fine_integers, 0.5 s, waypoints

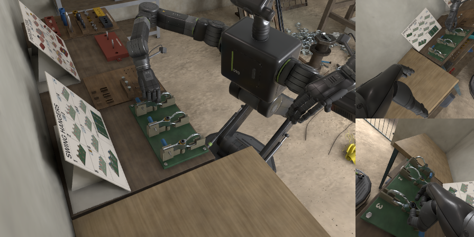R 457 -188 59, 0 0 -100, 26 97 0, 12, tips 18 28 106, 18 66 108, 7 44 74, -10 41 65, -22 40 59. L 326 366 311, 0 0 -100, -87 49 0, 96, tips 15 12 123, 21 -106 124, 4 -106 125, -13 -107 122, -28 -104 102. Base. Camera 999 546 861, -48 -52 -71, -75 67 2
45666,-18801,5904,4108,31138,-33,1205,1794,2784,10618,1751,6593,10753,664,4386,7388,-1013,4053,6529,-2157,3954,5903,32617,36608,31117,15856,-27100,-40,9600,1507,1201,12308,2107,-10567,12423,400,-10620,12530,-1252,-10690,12154,-2812,-10438,10221,0,0,0

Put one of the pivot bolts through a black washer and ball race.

45612,-18782,7078,4108,31136,-33,1176,1788,2830,10657,1799,6519,10795,664,4394,7354,-1018,4026,6569,-2129,3958,5910,32604,36604,31122,15858,-27102,-37,9600,1508,1199,12309,2107,-10565,12424,400,-10620,12530,-1252,-10689,12154,-2812,-10438,10221,-2,-4,-2
